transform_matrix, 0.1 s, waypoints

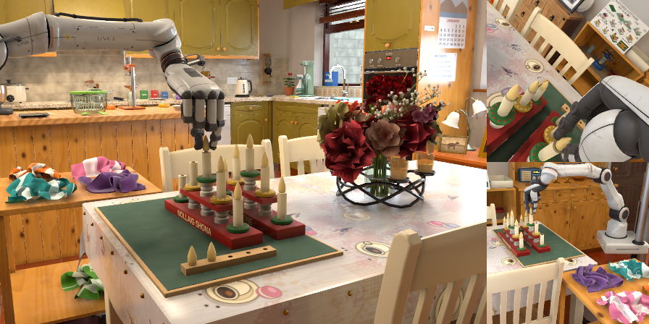R 700 241 988, 2 -3 -100, 62 -78 3, 0, tips 9 56 176, 34 77 179, 9 63 100, -14 58 88, -30 58 80. Camera 695 -863 1136, 8 98 -18, 100 -9 -1
matrix: 0.783 0.621 0.022 0.700 0.622 -0.783 -0.026 0.241 0.001 0.034 -0.999 0.988; gripper: 0.000; thumb: 0.009 0.056 0.176; index: 0.034 0.077 0.179; middle: 0.009 0.063 0.100; ring: -0.014 0.058 0.088; little: -0.030 0.058 0.080

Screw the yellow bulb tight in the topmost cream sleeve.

matrix: 0.783 0.621 0.009 0.699 0.621 -0.783 -0.022 0.241 -0.006 0.023 -1.000 0.987; thumb: 0.022 0.063 0.173; index: 0.028 0.068 0.174; ring: -0.014 0.058 0.087
